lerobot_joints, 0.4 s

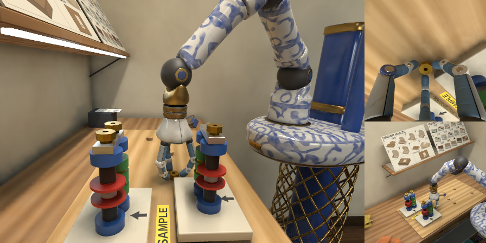R joints -23 44 -15 96 15 42 -92, 544 106 31, 0 -1 -100, -6 100 -1, 34, tips 0 -25 146, 22 12 146, -22 13 146. Torso joints 525. Base. Camera 713 600 300, -35 -91 -25, -94 35 4
{"j1.pos": -23.2, "j2.pos": 44.3, "j3.pos": -14.6, "j4.pos": 96.1, "j5.pos": 14.5, "j6.pos": 41.5, "j7.pos": -91.8, "grip.pos": 24, "thumb_x.pos": 0.0, "thumb_y.pos": -25.3, "thumb_z.pos": 146.3, "index_x.pos": 21.5, "index_y.pos": 12.5, "index_z.pos": 146.1, "middle_x.pos": -21.7, "middle_y.pos": 12.6, "middle_z.pos": 146.4, "t1.pos": 525.3, "forward.pos": 0.0, "left.pos": 0.0, "turn_left.pos": 0.0}

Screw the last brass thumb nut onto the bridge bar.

{"j1.pos": -23.0, "j2.pos": 44.9, "j3.pos": -14.3, "j4.pos": 96.2, "j5.pos": 14.7, "j6.pos": 40.8, "j7.pos": -91.9, "grip.pos": 17, "thumb_x.pos": 0.0, "thumb_y.pos": -23.1, "thumb_z.pos": 146.0, "index_x.pos": 19.8, "index_y.pos": 10.9, "index_z.pos": 145.9, "middle_x.pos": -18.2, "middle_y.pos": 10.8, "middle_z.pos": 146.1, "t1.pos": 525.3, "forward.pos": -0.1, "left.pos": -0.1, "turn_left.pos": 0.0}
